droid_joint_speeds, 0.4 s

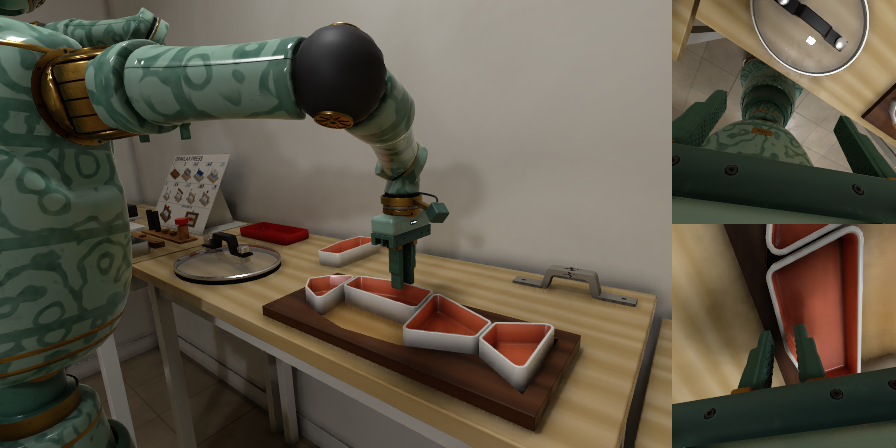R joints 106 95 -122 101 109 -83 144, 326 -547 50, -1 1 -100, -92 38 1, 22. L joints 130 10 -96 102 155 -102 120, 348 -18 331, 0 0 -100, 0 -100 0, 110. Torso joints 358. Base. Camera -314 -704 309, 89 39 -23, 39 -92 -7

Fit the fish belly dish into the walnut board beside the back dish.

[0.08, -0.18, 0.33, 0.12, 0.30, -0.52, -0.29, 0.80, 0.00, 0.00, 0.00, -0.01, 0.00, 0.00, 0.00, 0.00, 0.000, 0.000, 0.000, 0.000]
